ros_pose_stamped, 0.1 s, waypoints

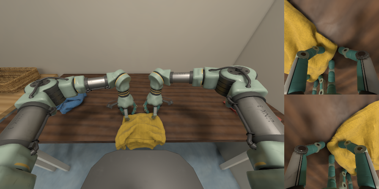R 489 -64 819, -14 6 -99, -55 83 13, 41, tips 0 -29 146, 25 14 146, -25 14 147. L 474 85 819, -13 -7 -99, 43 89 -13, 42, tips 0 29 146, 25 -14 146, -25 -14 147. Base. Head 0 40. Camera 111 0 1293, 76 0 -65, 0 -100 0
right_pose: {position: {x: 0.4886, y: -0.0637, z: 0.8186}, orientation: {x: 0.290, y: -0.954, z: -0.050, w: 0.059}}
right_gripper: {position: 0.0414}
right_thumb: {thumb_x: 0.0000, thumb_y: -0.0285, thumb_z: 0.1464}
right_index: {index_x: 0.0248, index_y: 0.0143, index_z: 0.1463}
right_middle: {middle_x: -0.0251, middle_y: 0.0145, middle_z: 0.1466}
left_pose: {position: {x: 0.4744, y: 0.0848, z: 0.8186}, orientation: {x: -0.225, y: -0.971, z: 0.051, w: 0.057}}
left_gripper: {position: 0.0418}
left_thumb: {thumb_x: 0.0000, thumb_y: 0.0290, thumb_z: 0.1462}
left_index: {index_x: 0.0250, index_y: -0.0143, index_z: 0.1464}
left_middle: {middle_x: -0.0250, middle_y: -0.0145, middle_z: 0.1467}
base: {forward: 0.0000, left: 0.0000, turn_left: 0.000}
head: {pan: 0.000, tilt: 0.699}

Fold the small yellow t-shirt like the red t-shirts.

right_pose: {position: {x: 0.4867, y: -0.0635, z: 0.8173}, orientation: {x: 0.290, y: -0.954, z: -0.051, w: 0.060}}
right_gripper: {position: 0.0345}
right_thumb: {thumb_x: 0.0000, thumb_y: -0.0236, thumb_z: 0.1464}
right_index: {index_x: 0.0208, index_y: 0.0123, index_z: 0.1463}
right_middle: {middle_x: -0.0211, middle_y: 0.0125, middle_z: 0.1466}
left_pose: {position: {x: 0.4725, y: 0.0849, z: 0.8173}, orientation: {x: -0.225, y: -0.971, z: 0.051, w: 0.057}}
left_gripper: {position: 0.0349}
left_thumb: {thumb_x: 0.0000, thumb_y: 0.0250, thumb_z: 0.1462}
left_index: {index_x: 0.0210, index_y: -0.0123, index_z: 0.1464}
left_middle: {middle_x: -0.0210, middle_y: -0.0115, middle_z: 0.1467}
base: {forward: -0.0004, left: 0.0000, turn_left: 0.000}
